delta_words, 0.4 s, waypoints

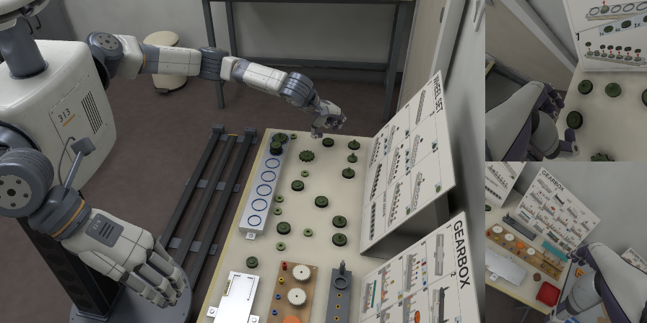R -200 536 358, 0 100 0, 96 0 -26, 96, tips 15 -12 123, 21 106 124, 4 106 125, -13 107 122, -28 104 102. L 180 830 1017, -1 100 0, -87 -1 -50, 24, tips 17 -20 106, 17 -74 107, 6 -43 73, -10 -40 65, -21 -39 59. Base. Camera 872, -6 67 74, 100 9 0

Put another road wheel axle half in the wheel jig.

R right 0 tipaway 0 L right 81 down 15 near 12 tipright 1 open 2t500502500i500499500m500500500r500500501l500500501 B500500500
